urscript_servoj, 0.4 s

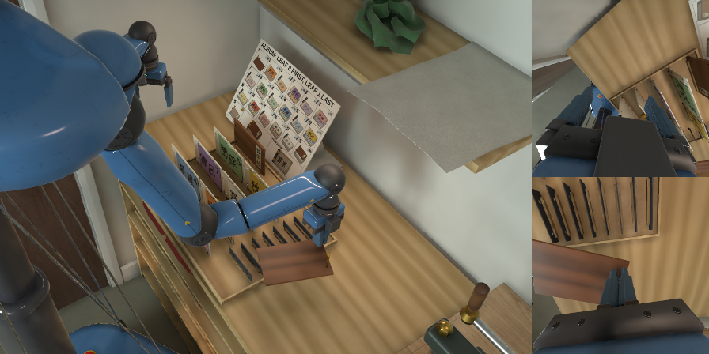R joints 43 14 88 1 -104 74, 405 -512 938, -1 2 -100, 90 -45 -2, 6. L joints -10 30 80 0 -110 25, 597 124 1026, 0 0 -100, 26 -96 0, 94. Torso joints 806. Base. Camera -505 -810 2136, 62 31 -72, 46 -89 1
servoj([0.7458, 0.2521, 1.5373, 0.0113, -1.8094, 1.2890]) # right
rq_move(240) # right
servoj([-0.1740, 0.5221, 1.4002, 0.0014, -1.9194, 0.4410]) # left
rq_move(0) # left
set_torso([0.806])
set_base([0.000, 0.000, 0.0000])

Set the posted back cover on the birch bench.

servoj([0.8491, 0.1702, 1.6125, 0.0037, -1.8025, 1.5349]) # right
rq_move(255) # right
set_base([0.000, 0.000, 0.0001])
